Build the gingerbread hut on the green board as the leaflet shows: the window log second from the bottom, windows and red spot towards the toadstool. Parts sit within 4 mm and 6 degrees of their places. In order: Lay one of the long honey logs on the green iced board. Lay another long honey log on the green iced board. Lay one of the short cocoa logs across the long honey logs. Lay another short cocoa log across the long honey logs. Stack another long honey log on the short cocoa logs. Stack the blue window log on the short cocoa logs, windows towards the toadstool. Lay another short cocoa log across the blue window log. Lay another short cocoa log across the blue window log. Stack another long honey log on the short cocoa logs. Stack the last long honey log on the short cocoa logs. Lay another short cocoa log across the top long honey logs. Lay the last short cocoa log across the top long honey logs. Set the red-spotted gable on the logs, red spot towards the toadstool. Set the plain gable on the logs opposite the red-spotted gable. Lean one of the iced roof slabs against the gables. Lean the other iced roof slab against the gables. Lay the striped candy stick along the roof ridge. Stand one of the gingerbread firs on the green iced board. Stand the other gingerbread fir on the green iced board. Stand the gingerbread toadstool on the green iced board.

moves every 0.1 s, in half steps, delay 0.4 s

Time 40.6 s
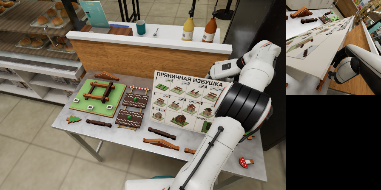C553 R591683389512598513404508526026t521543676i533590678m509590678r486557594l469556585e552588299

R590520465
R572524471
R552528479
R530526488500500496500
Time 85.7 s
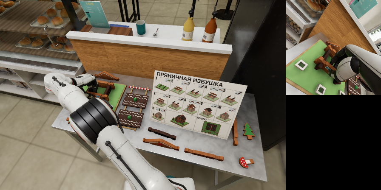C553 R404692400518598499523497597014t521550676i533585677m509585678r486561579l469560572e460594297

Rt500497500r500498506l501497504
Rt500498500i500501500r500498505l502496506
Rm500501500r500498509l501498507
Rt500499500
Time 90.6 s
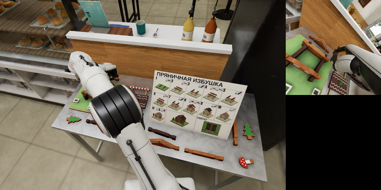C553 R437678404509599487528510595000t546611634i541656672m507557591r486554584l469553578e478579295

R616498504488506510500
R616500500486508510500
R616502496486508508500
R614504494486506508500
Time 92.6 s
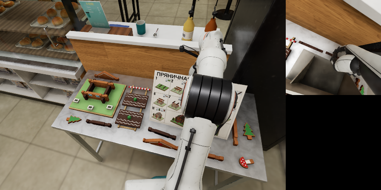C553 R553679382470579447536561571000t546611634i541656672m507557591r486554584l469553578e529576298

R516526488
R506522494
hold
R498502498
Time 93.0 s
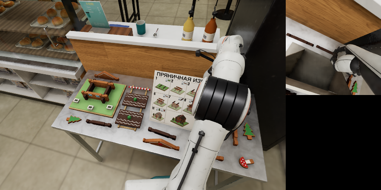C553 R568681375470579447536561571000t546611634i541656672m507557591r486554584l469553578e535576296

hold
R498498498500500500500
hold
hold
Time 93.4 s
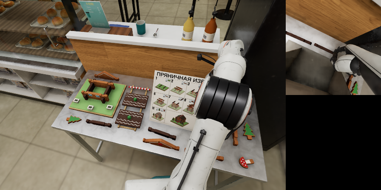C553 R570685374470579447536561571000t546611634i541656672m507557591r486554584l469553578e536577296

R498504498
R496510498
R496512498
R498508498
R502506498
R508502496
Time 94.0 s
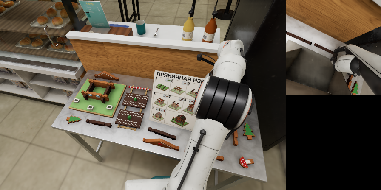C553 R570685374470579447536561571000t546611634i541656672m507557591r486554584l469553578e536577296

R514500494
R520498490
R530498488
R538498485
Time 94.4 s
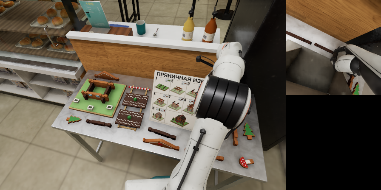C553 R570688374470579447536561571000t546611634i541656672m507557591r486554584l469553578e537578297

R546500483
R552498481
R558498479
R560498479
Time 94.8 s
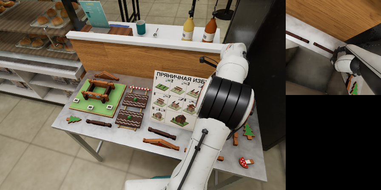C553 R574688372470579447536561571000t546611634i541656672m507557591r486554584l469553578e539579297

R560498479
R560498477
R560500477
R560498477
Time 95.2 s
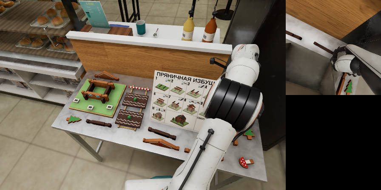C553 R585688369470579447536561571000t546611634i541656672m507557591r486554584l469553578e543580296

R560500477
R560500479
R558498479
R560498477
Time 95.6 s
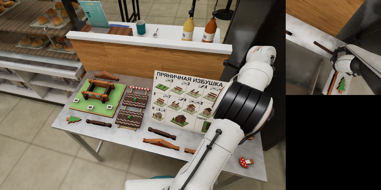C553 R599688365470579447536561571000t546611634i541656672m507557591r486554584l469553578e550584296

R556500477
R554498479
R546498483i499500500
R540500485
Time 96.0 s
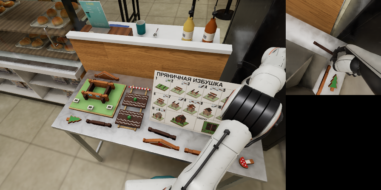C553 R612688361470579447536561571000t546611634i541656672m507557591r486554584l469553578e556588296

R530498488
R522498490
R514498492i500501500
R508498494
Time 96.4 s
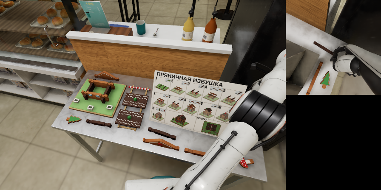C553 R624688357470579447536561571000t546611634i541656672m507557591r486554584l469553578e562594296

R504496496
R500492498
R496486498
R494482500
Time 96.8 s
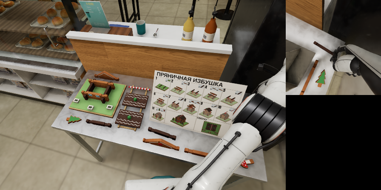C553 R630688355470579447536561571000t546611634i540656672m507557591r486554584l469553578e566597296

hold
R498496498
hold
hold
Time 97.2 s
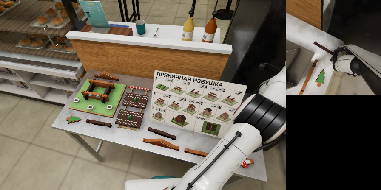C553 R631687355470579447536561571000t546611634i541656672m507557591r486554584l469553578e566597296

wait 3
R496498498
hold
R496496498
hold
hold
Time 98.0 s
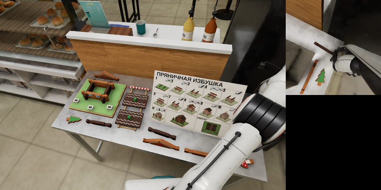C553 R630686355470579447536561571000t546611634i541656672m507557591r486554584l469553578e565597296

R498484498
R498470498
R500462498
R500464498
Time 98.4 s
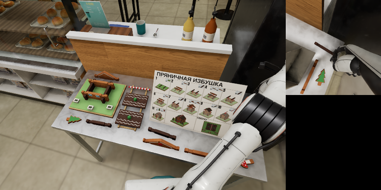C553 R630685355470579447536561571000t546611634i541656672m507557591r486554584l469553578e565596296

R498468498
R498476498
R498484498
R498494498
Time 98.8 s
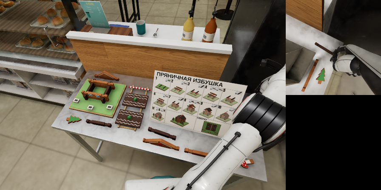C553 R630681355470579447536561571000t546611634i541656672m507557591r486554584l469553578e565595295

hold
hold
Rt500497503i500499500m500500501
Rt499478522i498498502m500497517
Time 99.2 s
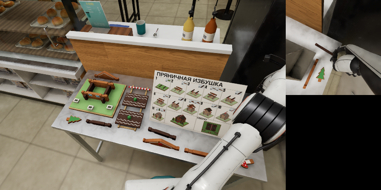C553 R630676355470579447536561571000t546611634i541656672m507557591r486554584l469553578e564595295

Rt491435544i495495504m500513556r500500502l500500501
Rt484398539i494491505m500559579r500502507l501501504
Rt481404518i495494503m502590563
Rt483438498m501575527r500501504l501500503
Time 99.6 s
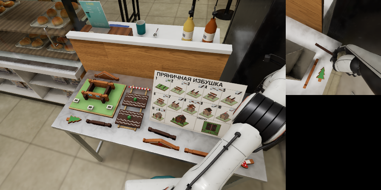C553 R630676355470579447536561571000t546609636i541656672m507557592r486554584l469553578e565595295

Rt490472494m501538503r500501502l501500502
Rm500512499r500501502
Rr500501502l501501502
Rr500501502
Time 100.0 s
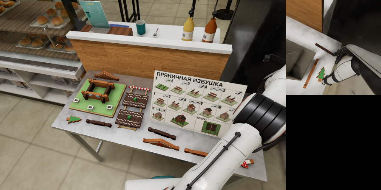C553 R630676355470579447536561571114t528502680i534648677m508627678r486555590l470554581e565595295

Rl500501501
Rl500501501
hold
hold
hold
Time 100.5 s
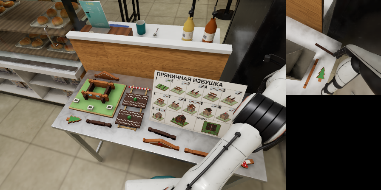C553 R630676355470579447536561571136t521485675i533647678m509649678r486557593l470555584e565595295

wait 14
R496494502502500500500t500505501i500499500m500499500
R494492508504500500500t500512501i500493500m500493500
R494494510506500500500t500516501i500489500m500488500
R494500510508500500500t500513500m500488500
R494504510512502500500t500513500i501491499m500488500
R492506510514502498500t500514500i500489500m500488500
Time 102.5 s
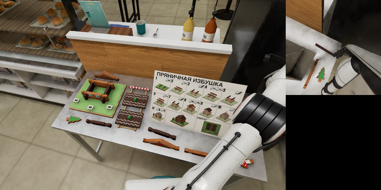C553 R630675355470580447536561571136t521488676i533644679m509649678r486557593l470555585e565595295

R492506508516502498500t500516500i500488500m500488500
R494506508516502498500t500513500i500487500m500488500
R496506508516502500500t500510500i500488500m500488500
R494506508518502500500t500509500i500488500m500488500
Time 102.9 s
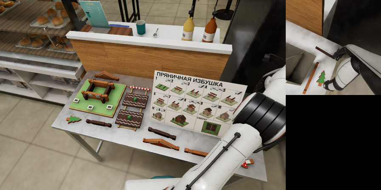C553 R629676359470583453536556575103t521507676i534631678m509632678r486557593l470555585e564593294

R492506508518502498500t500508500i500488500m500488500
R492504508518502498500t500508500i500488500m500488500
R492506508516502498500t500508500i500488500m500488500
R494508506516502500500t500508500i500488500m500488500
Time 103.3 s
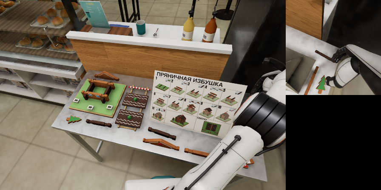C553 R628679361470588463537547580071t521523676i533614678m508616678r486557593l470555585e562589291

R494508508518502500500t500509500i500489500m501488500
R494506508518502498500t500508500i500495500m501495500
R492506508516502498500t500503500i500497500m500495500
R492508508516502500500t500503500
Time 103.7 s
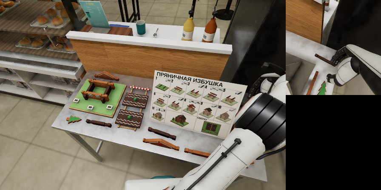C553 R627681364470592474538537585045t521533677i533599678m508601678r486557593l470555585e560585288

R494508508516502500500t500502499i500497499m500498499l500500499
R494510506516502500500t500501500i500499500m500499500l501500500
R494510506518502498500t500501500
R494510506518502498500i500501500
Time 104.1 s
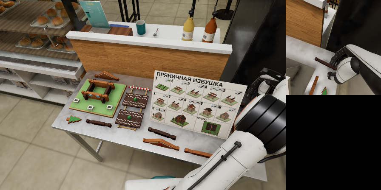C553 R626683367471594485540526588029t521541677i534591678m509592678r486557593l470555585e559582285

R492508506516502500500
R492510506516502500500
R494512506516502500500
R496512504516502500500
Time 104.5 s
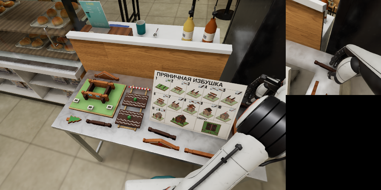C553 R625686370471596497541515590026t522542676i534589678m509590678r486557593l470555585e558581283

R494514504516502500500
R494514504518502498500
R494514504516500500500
R496514502512500500500
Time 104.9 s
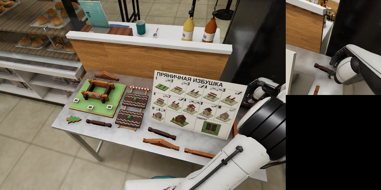C553 R624688372471595509542504591025t522543676i534590678m509590678r486557593l470555585e558580281

R498516502510502500500
R498516502508502500500
R496516500
R496514500
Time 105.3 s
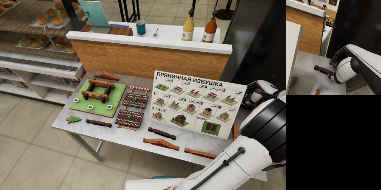C553 R623691374472594520542494591025t522543676i534590678m509590678r486557593l470555585e559580280

R496508500
R498502500
hold
hold
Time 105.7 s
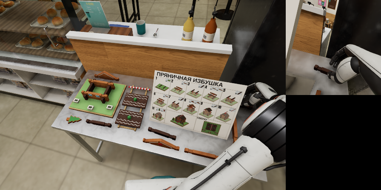C553 R623695375472593524543490590025t522543676i534590678m509590678r486557593l470555585e561581281

R498504496
R498512496500500498500
R498524498
R496532500t500502500i500498500m500497500
R498530498t500504500i500496500m500495500
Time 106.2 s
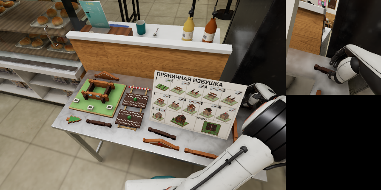C553 R623696375472593524543490590025t522543676i534590678m509590678r486557593l470555585e561582281

R498520498t500504500m500495500
R498508498t500504500i500496500m500496500
Rt500499500i500501500m500499500
Rt500503499i500499500m500498499r500500499l500500499
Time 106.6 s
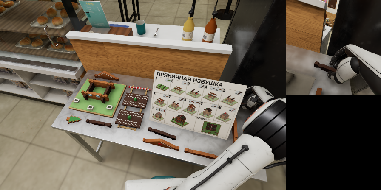C553 R623703375472593524543490590023t522544676i534589678m509588678r486557593l470555585e563584282

Rt500509498i499496499m500495498r500500496l500500497
Rt501514496i499493498m500493497l501500496
R498494500r500500496l501501496
R498478500r500500496l501501496
